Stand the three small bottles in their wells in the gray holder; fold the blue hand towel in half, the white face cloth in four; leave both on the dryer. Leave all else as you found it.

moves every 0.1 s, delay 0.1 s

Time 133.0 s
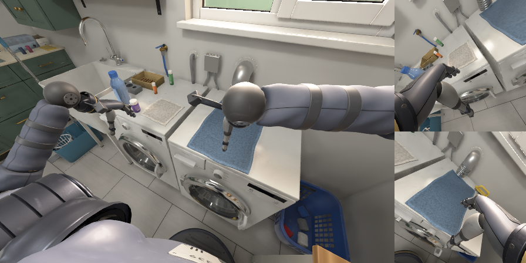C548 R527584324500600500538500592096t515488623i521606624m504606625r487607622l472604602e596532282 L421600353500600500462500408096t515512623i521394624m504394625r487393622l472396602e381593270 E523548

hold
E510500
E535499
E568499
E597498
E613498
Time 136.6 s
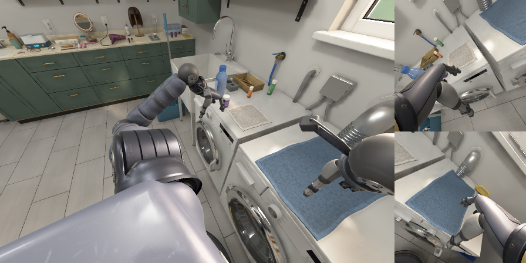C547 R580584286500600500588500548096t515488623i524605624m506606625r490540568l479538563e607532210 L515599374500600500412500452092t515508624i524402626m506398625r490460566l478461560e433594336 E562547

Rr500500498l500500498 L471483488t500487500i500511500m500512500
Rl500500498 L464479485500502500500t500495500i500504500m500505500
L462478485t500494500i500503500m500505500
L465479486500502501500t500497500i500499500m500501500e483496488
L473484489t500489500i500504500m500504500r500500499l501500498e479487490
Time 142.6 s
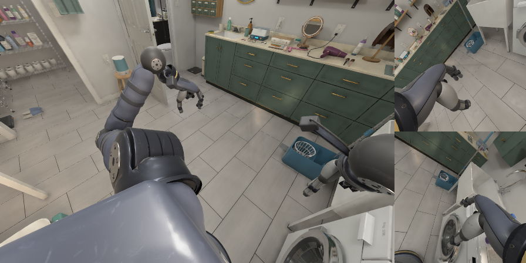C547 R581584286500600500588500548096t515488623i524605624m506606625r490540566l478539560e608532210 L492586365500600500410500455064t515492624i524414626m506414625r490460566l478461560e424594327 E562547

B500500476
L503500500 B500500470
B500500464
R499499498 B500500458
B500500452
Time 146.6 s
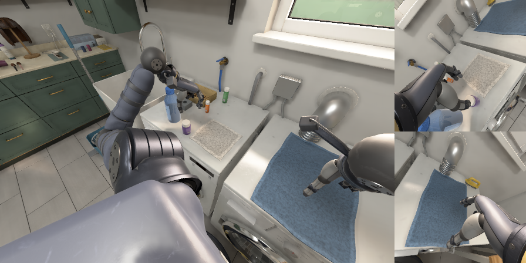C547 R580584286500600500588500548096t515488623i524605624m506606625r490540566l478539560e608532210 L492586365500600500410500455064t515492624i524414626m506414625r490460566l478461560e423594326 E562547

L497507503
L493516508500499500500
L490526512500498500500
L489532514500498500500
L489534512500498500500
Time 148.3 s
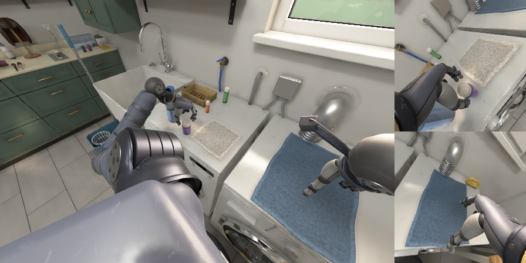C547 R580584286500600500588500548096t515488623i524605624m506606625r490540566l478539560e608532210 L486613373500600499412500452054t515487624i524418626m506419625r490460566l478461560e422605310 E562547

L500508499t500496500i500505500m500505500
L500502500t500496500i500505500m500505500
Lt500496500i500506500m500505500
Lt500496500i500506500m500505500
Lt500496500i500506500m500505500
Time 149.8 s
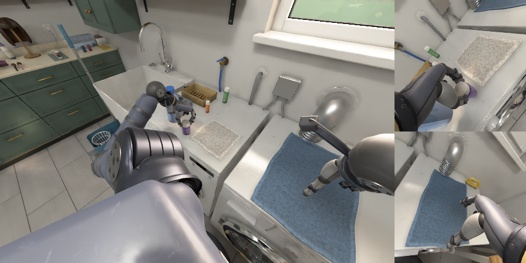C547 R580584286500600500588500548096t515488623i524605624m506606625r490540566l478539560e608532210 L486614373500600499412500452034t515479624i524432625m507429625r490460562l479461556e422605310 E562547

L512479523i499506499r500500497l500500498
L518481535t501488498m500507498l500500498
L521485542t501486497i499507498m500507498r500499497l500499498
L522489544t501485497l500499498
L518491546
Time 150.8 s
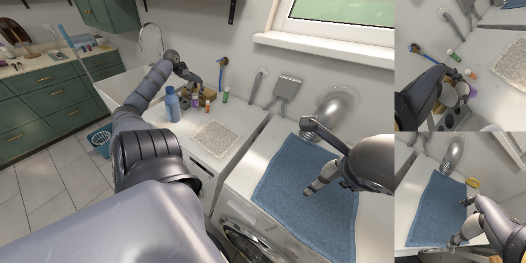C547 R580584286500600500588500548096t515488623i524605624m506606625r490540566l478539560e607532210 L494600417500600499412500452033t515479624i523432625m506430625r490458557l478459551e435581345 E562547

L463493535501500500500
L461495532
L463501529
L467507525
L478511516
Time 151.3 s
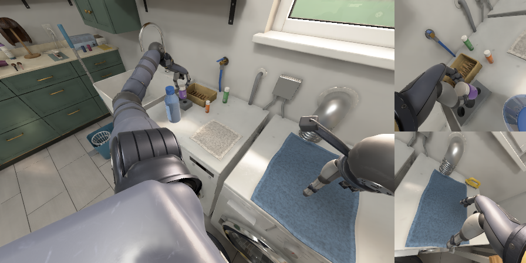C547 R580584286500600500588500548096t515488623i524605624m506606625r490540566l478539560e608532210 L474600434500600500412500452033t516479624i523432625m506430625r490457556l478458551e438571351 E562547

L489513508
L496509503
L499502501
hold
hold
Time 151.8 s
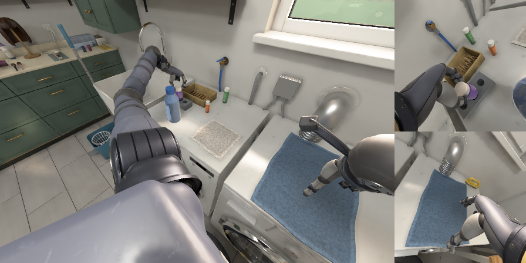C547 R580584286500600500588500548096t515488623i524605624m506606625r490540566l478539560e608532210 L471604437500600500412500452033t515479624i523432625m506430625r490457556l478458551e439570351 E562547

hold
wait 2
L501500499
hold
hold
L500499500
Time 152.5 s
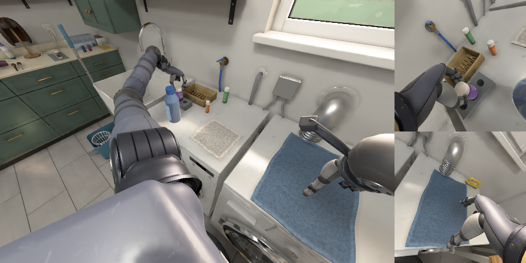C547 R580584286500600500588500548096t515488623i524605624m506606625r490540566l478539560e608532210 L471604437500600500412500452033t515479624i523432625m506430625r490457556l478458551e439570351 E562547

hold
L500500501
L500501502
L499502503
L499503503
L499504502
L500504500
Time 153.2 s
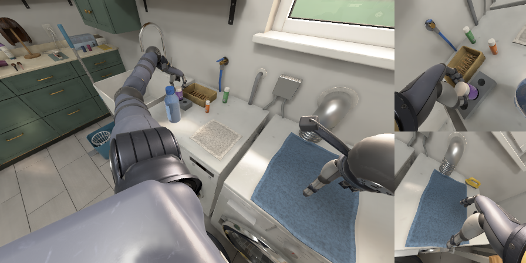C547 R580584286500600500588500548096t515488623i524605624m506606625r490540566l478539560e608532210 L471605438500600500412500452033t516479624i523432625m506430625r490457556l478458551e440569352 E562547

L500505500
L500506500t500485497i500506499
L500505500
L500505499
L500505499
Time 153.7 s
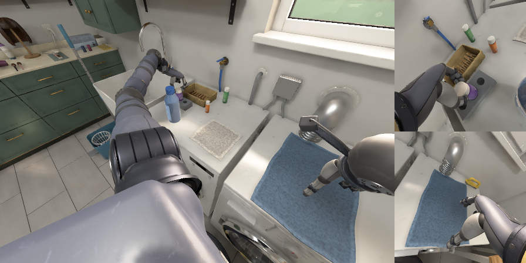C547 R580584286500600500588500548096t515488623i524605624m506606625r490540566l478539560e608532210 L471608438500600500412500452033t515479624i524432625m506430625r490457556l478458551e440570352 E562547

L500505500
L500504500
L500504500
L500505500
L500505500
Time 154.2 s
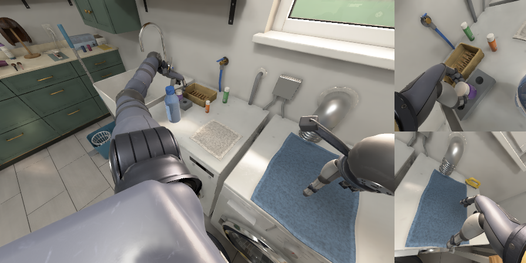C547 R580584286500600500588500548096t515488623i524605624m506606625r490540566l478539560e608532210 L471611438500600500412500452033t515479624i524432625m506430625r490457556l478458551e440571352 E562547

L501505500
L501505500
L500504499
hold
hold
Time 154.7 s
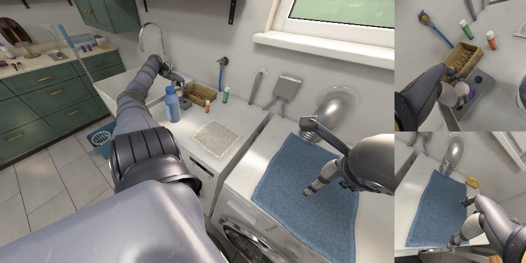C547 R580584286500600500588500548096t515488623i524605624m506606625r490540566l478539560e607532210 L471614438500600500412500452033t515479624i524432625m506430625r490457556l478458551e440572351 E562547

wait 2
L500500500t500493499i499503499m500504499
L500499500t501500500i500500501m500501500
Lt500501500i500498500m500498500
L501496501t500502500i500497500m500497500e498494500
L505487501500499499500t500503500i500496500m500496500
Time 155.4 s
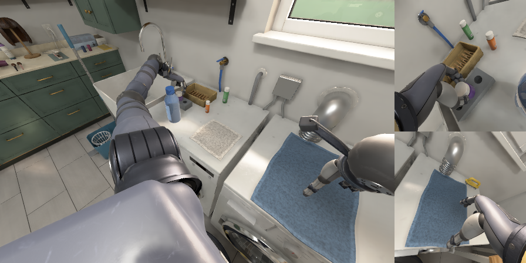C547 R580584286500600500588500548096t515488623i524605624m506606625r490540566l478539560e608532210 L471613438500600500412500452037t515481624i524430626m506428626r490457556l478458551e440571351 E562547

L511479500501498499500t500508500i500490500m500492500r500501502l500501501
L526475500501495499500t500508500i500489500m500492500r500500504l501503503
L540476501502492498500t500505500r500501504l500501504
L548481503502490498500t500501500r500502506l500501503
L552486503502489497500r500502505l501501506
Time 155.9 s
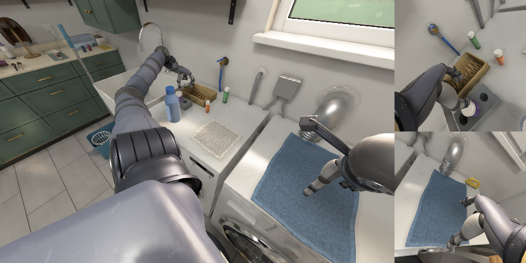C547 R580584286500600500588500548096t515488623i524605624m506606625r490540566l478539560e608532210 L487601439502600503418503442056t515489624i524419626m506419626r490459561l478460554e440568353 E562547

L554489503503489497500t500499500r500501504e505478506
L554492503503489497500e507456509
L553494503503489497500r500500502e516431510
L553496503503489496500
L555498503503489496500
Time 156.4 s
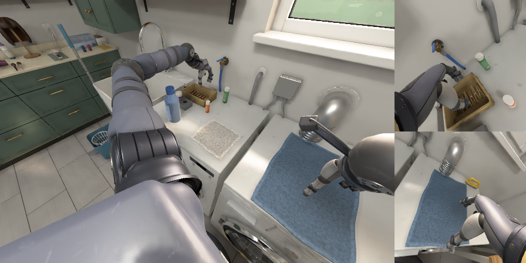C547 R580584286500600500588500548096t515488623i524605624m506606625r490540566l478539560e608532210 L517597441506599509432511427055t515488624i524418626m506419626r490460566l479461559e449541358 E562547

L556500503503489497500
L555503503503489497500
L549506502502490497500
L535509501502494497500
L521510501502496498500
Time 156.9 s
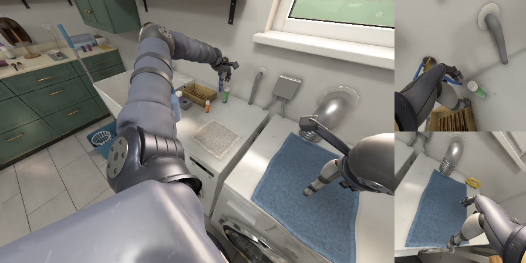C547 R580584286500600500588500548096t515488623i524605624m506606625r490540566l478539560e607532210 L543599442509599514447517417055t515488624i524418626m506419626r490460566l479461559e475528360 E562547

L507507501
L501502501
hold
hold
hold
hold
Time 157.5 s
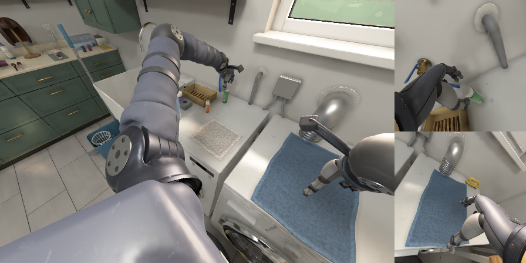C547 R580584286500600500588500548096t515488623i524605624m506606625r490540566l478539560e607532210 L545601443509598515449518416055t515488624i524418626m506419626r490460566l479461559e479527360 E562547

hold
L499500500
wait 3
L501507500t500495500i500505500m500505500
L501515500
L501517500t500495500i500505500m500506500
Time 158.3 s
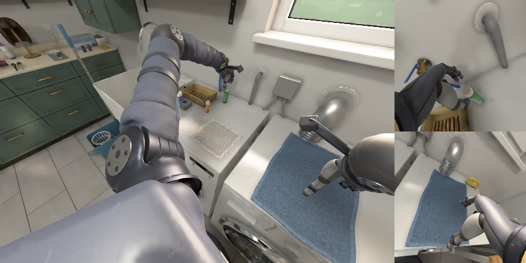C547 R580584286500600500588500548096t515488623i524605624m506606625r490540566l478539560e608532210 L545603443509598515449518416050t515486624i524421626m506421626r490460566l479461559e480529361 E562547

L501514500t500496500i500506500m500506500
L500508500t500496500i500506500m500506500
Lt500496500i500506500m500506500
L500500499t500496500i500506500m500506500
Lt500496500i500506500m500506500
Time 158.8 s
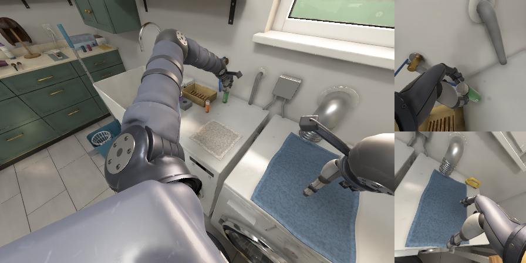C547 R580584286500600500588500548096t515488623i524605624m506606625r490540566l478539560e608532210 L545608443509598515449518416035t515480624i524429626m506430626r490460566l479461559e481530361 E562547

Lt500496500i500506500m500506500
Lt500495500i500506500m500506500
Lt499495500i500506500m500503500
Lt499499499i500502499m500502499
L500500500t500493498i499503498m500504498r500500499
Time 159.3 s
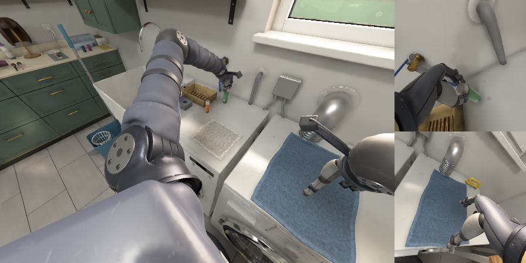C547 R580584286500600500588500548096t515488623i524605624m506606625r490540566l478539560e607532210 L545608443509598515449518416025t515477625i524437626m506436626r490460566l479461559e481530361 E562547

Lt501487497i499505498m500506497r500500497l500500498
Lt502483496i499507498m499507497
Lr500500497l501500497
Lm499508497r500500497l501499497
Li498507498
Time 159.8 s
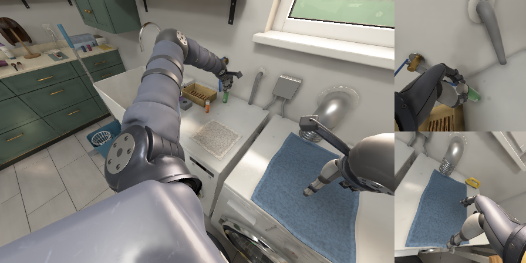C547 R580584286500600500588500548096t515488623i524605624m506606625r490540566l478539560e607532210 L545608443509598515449518416023t515475624i524437625m506437625r490460563l479461557e481530361 E562547

L499498500r500500497l500500498
L496488498r500500497l500500498
L491478496
L480470491r500499497l500499498e475478493
L468467486e463474489
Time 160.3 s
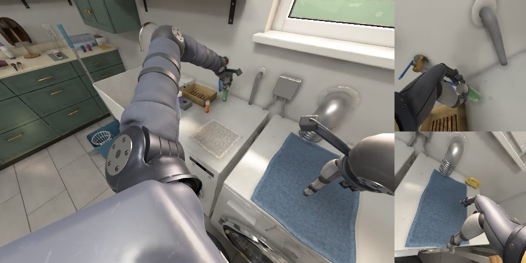C547 R580584286500600500588500548096t515488623i524605624m506606625r490540566l478539560e607532210 L542602441509598515449518416023t515475624i523437625m506437625r490460559l479460553e474524359 E562547

L460468485
L456472486499500501500m500507497r499499499l500499499
L454474490e452493484
L454474495
L454474500r500498499l500499499
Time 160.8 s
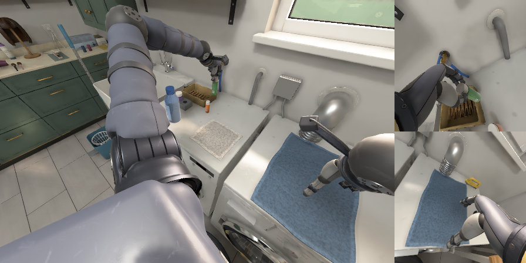C547 R580584286500600500588500548096t515488623i524605624m506606625r490540566l478539560e608532210 L520586435509598515449518416023t516475624i523437625m506437625r490458557l478459551e449518350 E562547

L453474503
L453473506
L453473509
L453473511
L454474512e486504492
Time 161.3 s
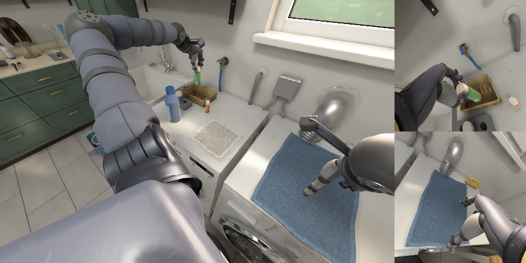C547 R580584286500600500588500548096t515488623i524605624m506606625r490540566l478539560e608532210 L495572438509598515448517416023t516475624i523437625m506438625r490457556l478458551e434521343 E562547

L452480512
L451489512
L454506512
L458523512t500485496m500506498
L469538509
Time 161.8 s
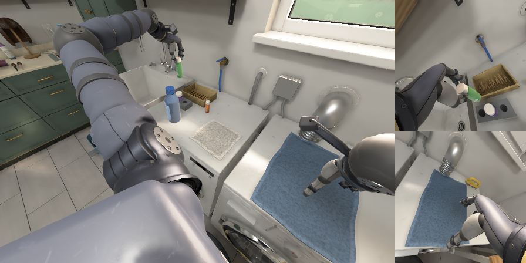C547 R580584286500600500588500548096t515488623i524605624m506606625r490540566l478539560e608532210 L469568444509599515448517416023t516475624i523437625m506438625r490457556l478458551e428529342 E562547

L480546505
L489548503
L494545501
L497535500
L499524500
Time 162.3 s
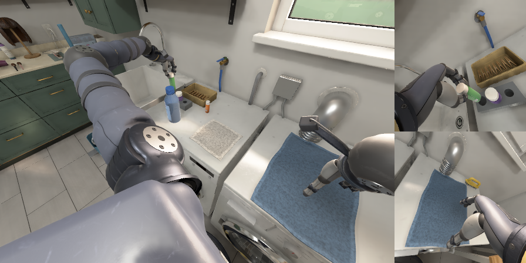C547 R580584286500600500588500548096t515488623i524605624m506606625r490540566l478539560e608532210 L460592446509599514448517416023t515475624i523437625m506437625r490457556l478458551e426538344 E562547

L500512500
hold
hold
hold
L500501499
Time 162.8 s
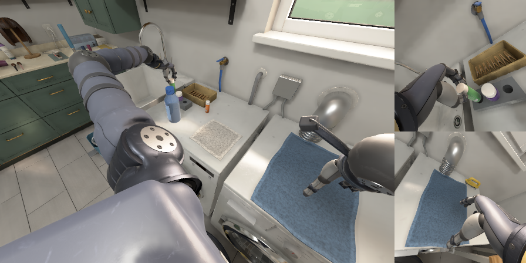C547 R580584286500600500588500548096t515488623i524605624m506606625r490540566l478539560e608532210 L460597447509599515448517416023t515475624i523437625m506437625r490457556l478458551e427539344 E562547

L500503499
L501504499
L501505499
L500505499
L500505500
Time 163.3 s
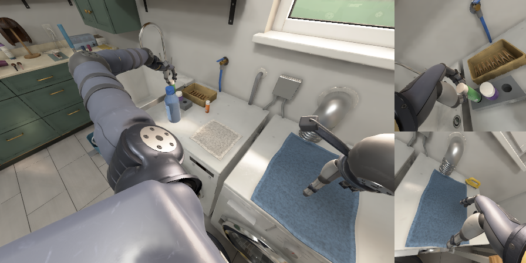C547 R580584286500600500588500548096t515488623i524605624m506606625r490540566l478539560e607532210 L460599446509599515448517416023t515475624i523437625m506437625r490457556l478458551e426539344 E562547

L500505500
L500505500
L500505500
L500505499
L500505499
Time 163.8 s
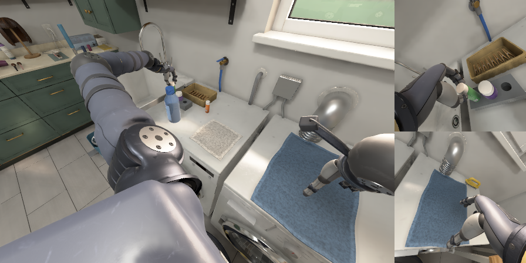C547 R580584286500600500588500548096t515488623i524605624m506606625r490540566l478539560e608532210 L460602446509599515448517416023t515475624i523437625m506437625r490457556l478458551e427541345 E562547

L500505500
L500505500
L500505500
L501505500
L501505500
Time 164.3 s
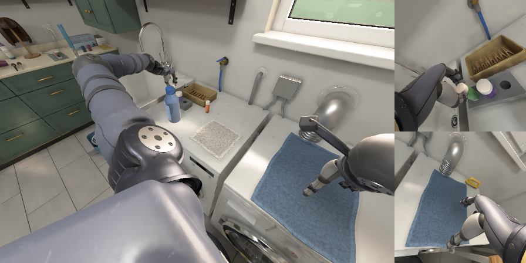C547 R580584286500600500588500548096t515488623i524605624m506606625r490540566l478539560e608532210 L460605446509599514448517416023t515475624i523437625m506437625r490457556l478458551e427542345 E562547

L500505499
L499503499
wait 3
Lt500490498i499505499m500505498
L500499500t500497500i500501500m500502500
Lt500501500i500499500m500499500
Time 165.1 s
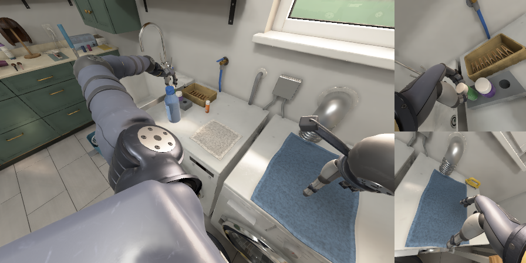C547 R580584286500600500588500548096t515488623i524605624m506606625r490540566l478539560e608532210 L460607446509599515448517416024t515475624i523437625m506437625r490457556l478458551e427542345 E562547

L500497500t500502500i500498500m500498500
L502488499t500503500i500497500m500497500
L506479497t500504500i500495500m500495500e499487497
L516475491499503501500t500509500i500488500m500487500r500501502l500501501
L528477484498505502500t500505500r500502506l501502505
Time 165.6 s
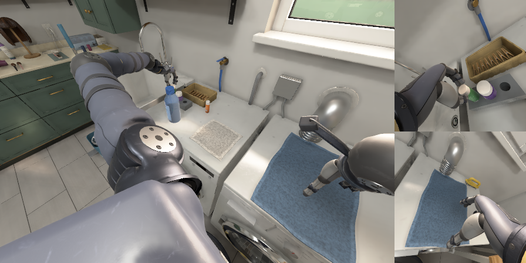C547 R580584286500600500588500548096t515488623i524605624m506606625r490540566l478539560e608532210 L462600445508599514448517416033t515480624i524432626m506432626r490457556l478458551e427537344 E562547

L537484480497507502500r500502504l500502504
L542493478497508502500i500497500m500498500r500502506l501502506
L543501478497508502500r500501505
L543505478497508502500l501500504
L544508477497508503500l500500502
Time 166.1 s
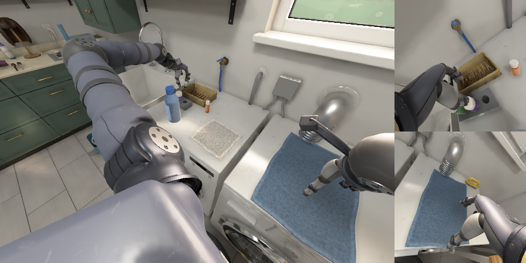C547 R580584286500600500588500548096t515488623i524605624m506606625r490540566l478539560e607532210 L483595434506599508436510423047t515484624i524423626m506422626r490460564l479461558e429532344 E562547

L543509477497508503500r500500501
L542511477497508502500r500500501
L541513478497507502500
L538515480497507502500
L533516482497506501500
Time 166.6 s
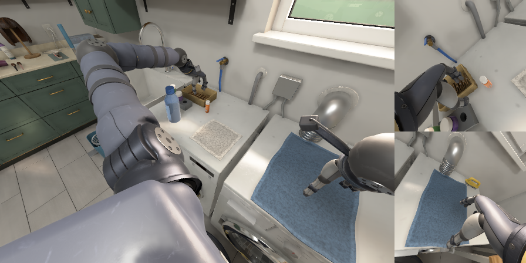C547 R580584286500600500588500548096t515488623i524605624m506606625r490540566l478539560e607532210 L506601422501600502426502433047t515484624i524423626m506422626r490460566l478461559e435536350 E562547

L523516487498504501500
L513514493
L505508498500501500500
hold
hold
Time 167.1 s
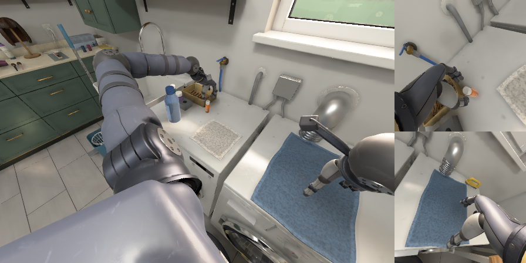C547 R580584286500600500588500548096t515488623i524605624m506606625r490540566l478539560e607532210 L515608417500600500422500437047t515484624i524423626m506422626r490460566l478461559e437541352 E562547

hold
L499507499t500495500i500505500m500506500
L499515498500501500500
L500517499t500495500i500506500m501506500
L500513500t500496500i500506500m501506500
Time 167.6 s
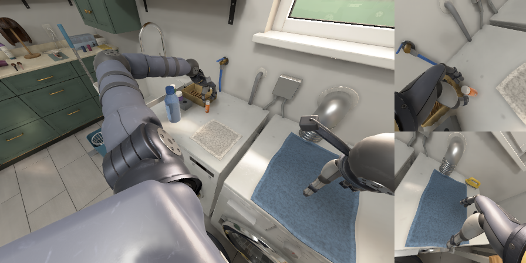C547 R580584286500600500588500548096t515488623i524605624m506606625r490540566l478539560e607532210 L515612416500600500422500438038t515480624i524427626m506427626r490460566l478461559e438542352 E562547

L500508500t500496500i500506500m500506500
Lt500496500i500506500m500506500
Lt500495500i500506500m500506500
Lt500495500i500506500m500506500
Lt500495500i500506500m500506500
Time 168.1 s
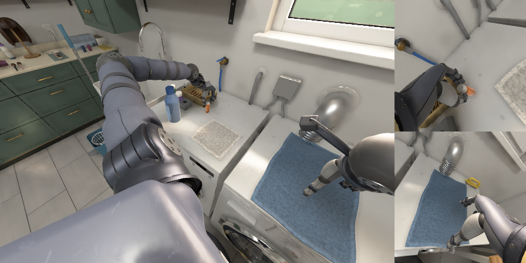C547 R580584286500600500588500548096t515488623i524605624m506606625r490540566l478539560e607532210 L515615416500600500422500438023t515474625i524436626m507436626r490460566l478461559e438543353 E562547

Lt500495500i500506500m500506500
Lt500500499i500506500m500502499
Lt500496499i500502499m500503498
Lt501489497i499503498m499505497r500500498l501500499
Lt502483495i499505497m499507497r500500497l501499497
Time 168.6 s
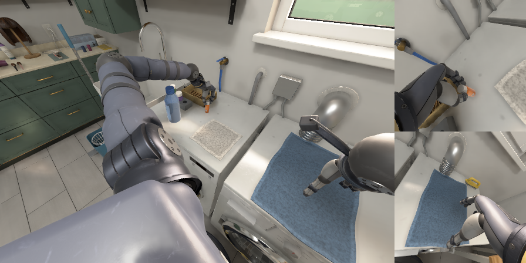C547 R580584286500600500588500548096t515488623i524605624m506606625r490540566l478539560e607532210 L515615417500600500422500438018t515473625i524441626m507441625r490460566l478461559e438542353 E562547

Lt502483495
Lt501485496i499507498r500500497l501500497
L499498500m500508497r500500497l500500498
L495489502l500500498
L489479504r500500497l500500498
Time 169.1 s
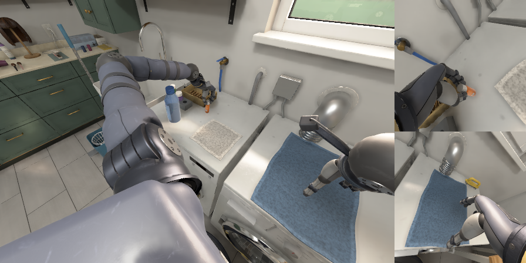C547 R580584286500600500588500548096t515488623i524605624m506606625r490540566l478539560e607532210 L514614417500600500422500438015t515471624i524441626m506440626r490460561l479461555e438541352 E562547

L476474509
L463474515r500499497l500499498
L455477518
L452482519
L453489519r500499498l500499499
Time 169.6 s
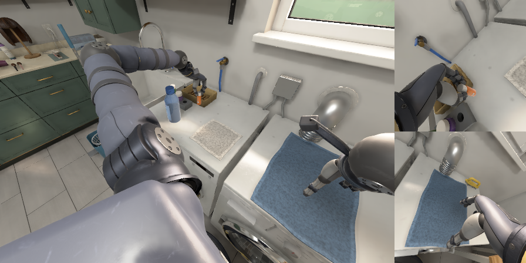C547 R580584286500600500588500548096t515488623i524605624m506606625r490540566l478539560e608532210 L497601424500600500422500438016t515471624i524441626m506440626r490459558l478460552e432534347 E562547

L457497518
L470506512
L484512506i498508497r499499499l500499499
L494509502
L499503501
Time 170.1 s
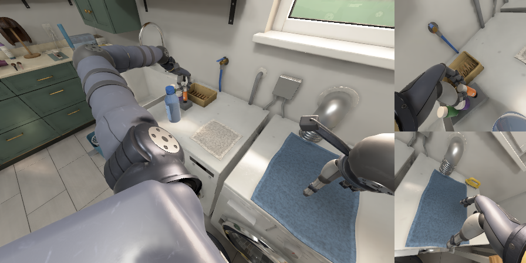C547 R580584286500600500588500548096t515488623i524605624m506606625r490540566l478539560e608532210 L480603430500600500422500438015t515471624i524441625m506441626r490458556l478458551e430537346 E562547

hold
hold
L500500499500499500500
hold
L500501500
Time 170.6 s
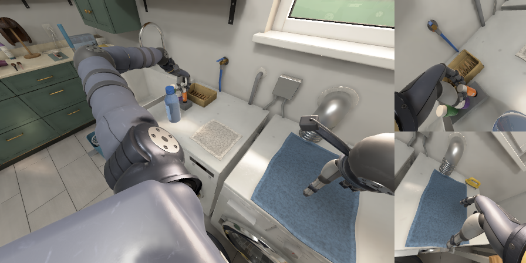C547 R580584286500600500588500548096t515488623i524605624m506606625r490540566l478539560e607532210 L480603430500600500422500437015t515471624i524441625m506441626r490458556l478458551e430536346 E562547

L500502501
L500504502
L500504502
L500504501
L500504500
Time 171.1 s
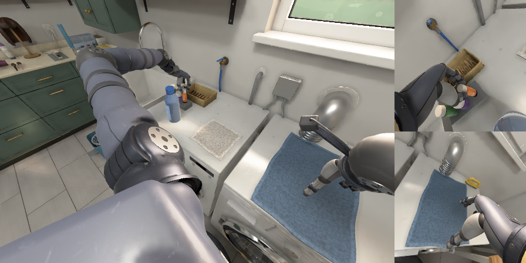C547 R580584286500600500588500548096t515488623i524605624m506606625r490540566l478539560e607532210 L480605431500600500422500437015t515471624i524441625m506441626r490458556l478458551e431538347 E562547

L500505500
L500505500
L500505500
L500506500
L500506499
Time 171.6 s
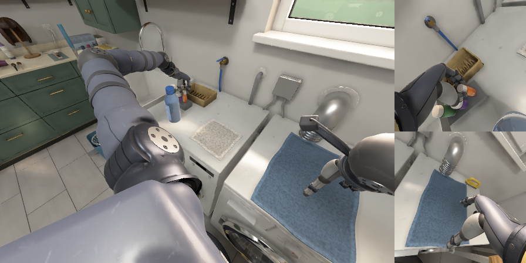C547 R580584286500600500588500548096t515488623i524605624m506606625r490540566l478539560e607532210 L480608431500600500422500437015t515471624i524441625m506441626r490458556l478458551e431539347 E562547

L500505499
L500504500
L500505500
L500505500
L500505500
